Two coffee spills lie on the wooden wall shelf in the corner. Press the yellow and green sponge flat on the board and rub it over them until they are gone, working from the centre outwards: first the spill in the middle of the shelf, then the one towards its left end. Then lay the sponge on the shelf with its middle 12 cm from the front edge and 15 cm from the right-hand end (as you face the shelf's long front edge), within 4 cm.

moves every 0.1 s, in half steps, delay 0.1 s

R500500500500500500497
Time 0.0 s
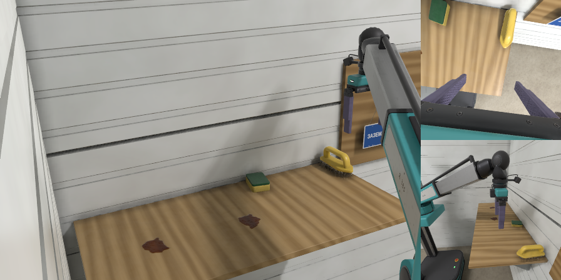C520 R621614571500600500592500539128e618552548

R486504504504502502500
R464508511512504506493
R439516518516504506500
R421522522518504505497
R409524525516506506500
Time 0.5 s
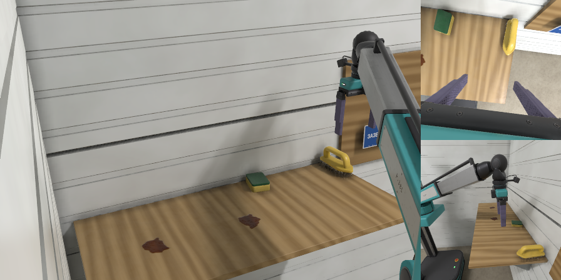C520 R609617574496599510593500536118e610555543

R405526525512506506496
R405526525506506504500
R407526523502506502497
R407526521502506500500
R407526521502506500496
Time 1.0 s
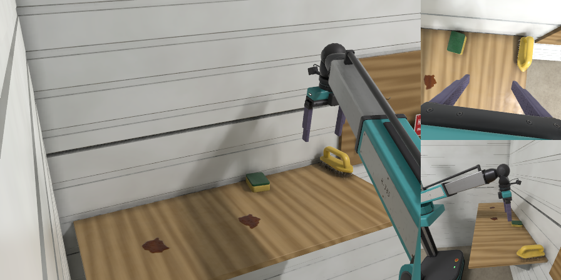C520 R584624580495599516595499531111e588562545

R407528521500506502500
R407530523500506502497
R407534521500506500500
R409538519500506500500
R413542521500506502500
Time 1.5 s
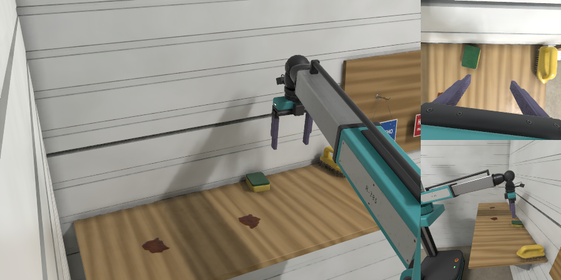C520 R559633586496599516597499525104e565569550

R417548521500506502500
R424552516500506500500
R436552514502504500500
R452546509502504502500
R468536507500504502500
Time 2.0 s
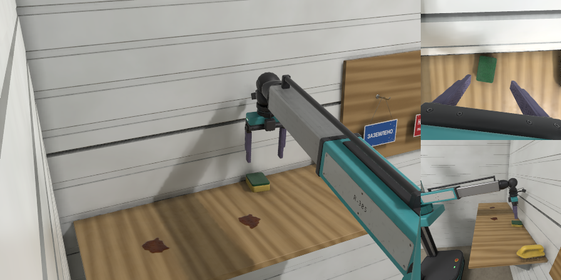C520 R540646590497598517598500520104e549581554

R482522505
hold
hold
hold
hold
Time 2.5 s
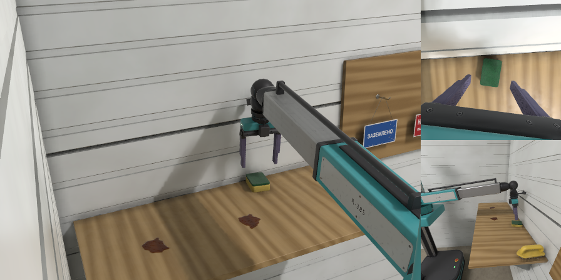C520 R538649590496599517598500519104e547583555

R500522506500500500496
R498546514500500500493
R497564518
R496568516500500500489
R498560512
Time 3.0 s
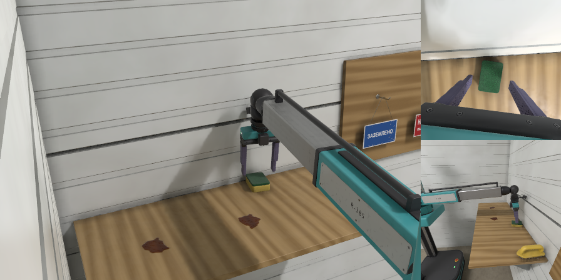C520 R537661594497599517598500519093e546594558

R498548510500500500479
R498534506
R500524504
R500512502
hold
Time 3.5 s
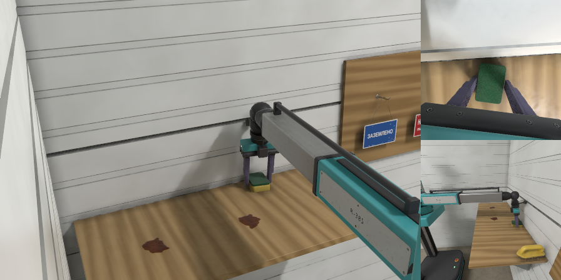C520 R537669595497599517598500519072e546601559

hold
R500498500502500500468
hold
hold
R500500500
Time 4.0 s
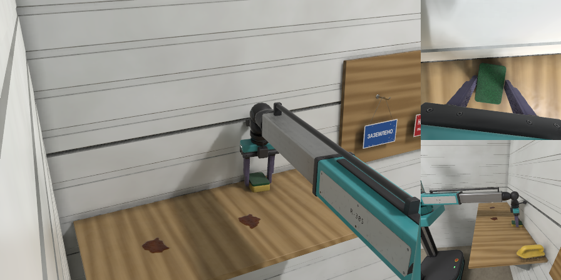C520 R537669595497598517598500519058e546601559

hold
hold
hold
R500502500498500500497
hold
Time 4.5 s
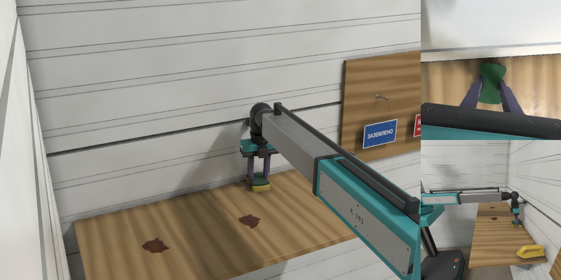C520 R537669595497598517598500519041e546601559

hold
hold
R502480490500498500500
R501462476500496500500
R504454448500494500500
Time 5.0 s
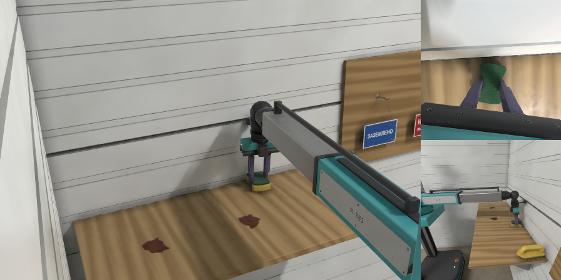C520 R537665593496599517598500521041e547598557

R508462420500492500500
R509476400500488500500
R509492392500488500500
R509502390500488500500
R509508392498488500500
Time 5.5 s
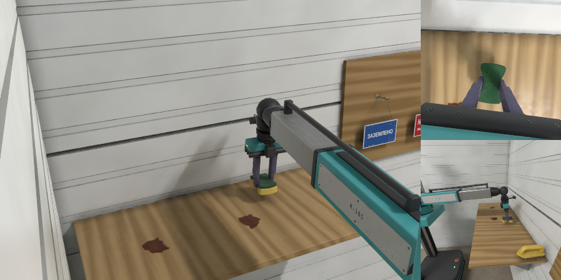C520 R540660567494598517595500530041e551594531

R507514400498488500500
R507520410498490500500
R506522430498490498500
R505520452500492498500
R503512476
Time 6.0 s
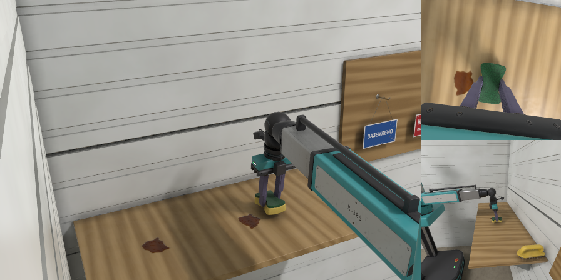C520 R542665546493598517592500539041e554598510

R502504494498498500500
hold
hold
hold
R494512496
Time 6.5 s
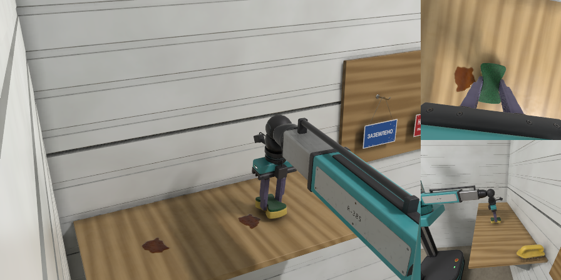C520 R542665545493599516592500540041e554598510

R490526496
R486528494
R478520493
R460512487
R441510480
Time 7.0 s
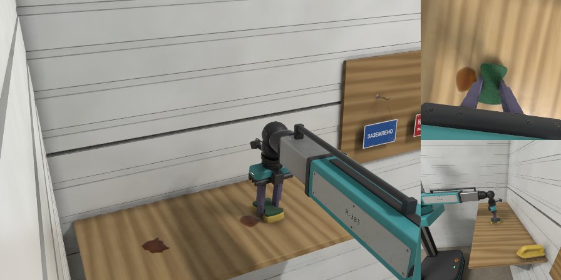C520 R537670543494599516592499540041e549602508

R429508474
R423506468
R419506462
R423506456
R451506462
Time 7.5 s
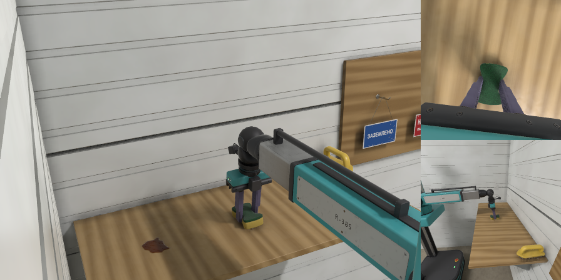C520 R519670535494598516592499540041e534603501

R489506472
R536506493
R572504510
R589504529
R581506542
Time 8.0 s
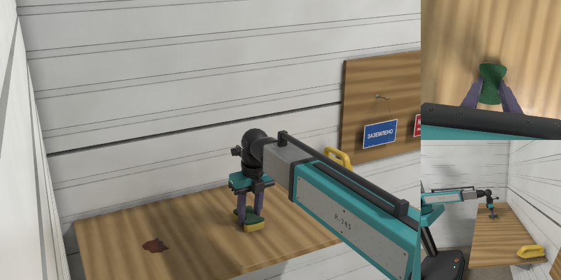C520 R528670534493598516592500540041e543603500

R547506539
R509504528
R464504509
R430504490
R413506471
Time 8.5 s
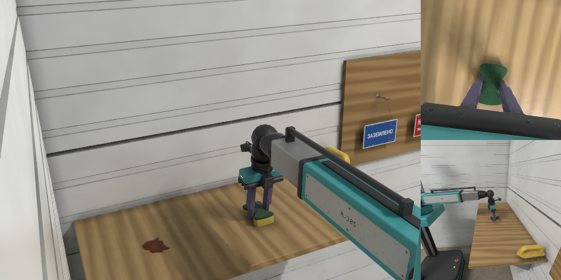C520 R527670539493599516592500540041e541603505

R419504458
R453504461
R483502471
R483488477
R465472479
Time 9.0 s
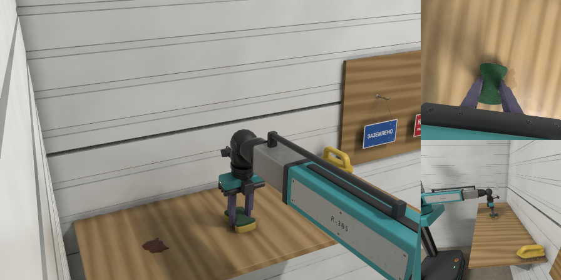C520 R516669530494598516592499540041e532602497

R441468480
R421474478
R411484479
R409492477
R409496477
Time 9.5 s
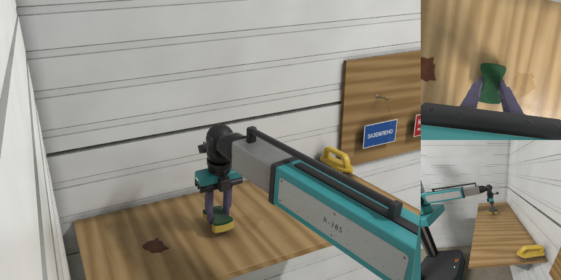C520 R495664524494599516592499540041e514597493

R409498477
R415502477
R425506476
R439510480
R456510485
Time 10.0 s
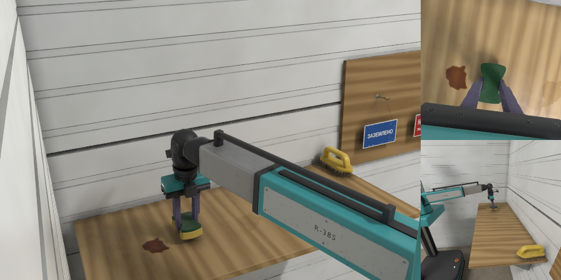C520 R474665518494599516592499540041e495597488

R478506493
R492502496
R500500498500500502500
hold
R500502500
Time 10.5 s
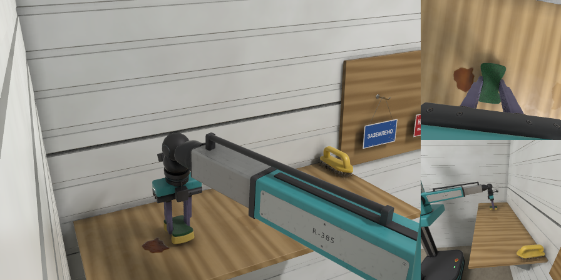C520 R471665517493599516592500540041e493598487

R494512500
R490524498
R486526496
R480522493
R460514485
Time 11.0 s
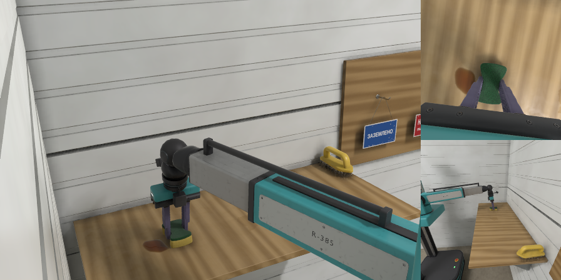C520 R469670516493598516592500540041e491602487

R439508478
R425506472
R423506468
R417506461
R419506456
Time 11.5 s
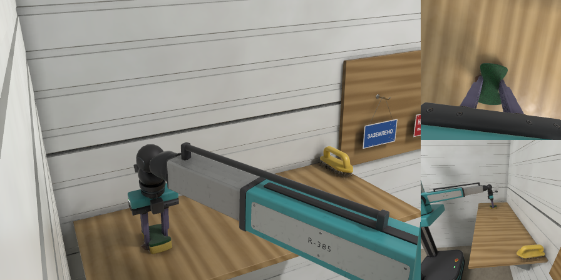C520 R451670509494598516592499540041e474602481

R449506460
R491504470
R540504493
R576504514
R593504533
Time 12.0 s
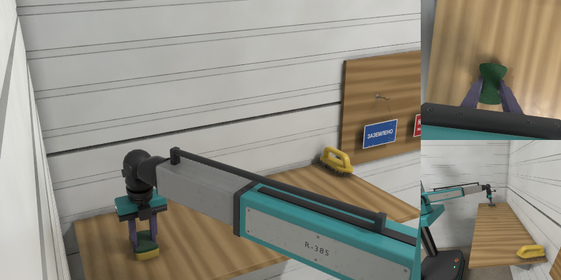C520 R453670504493598516592500540041e477602477

R589502543
R565486534
R543468521
R540452515
R553448516
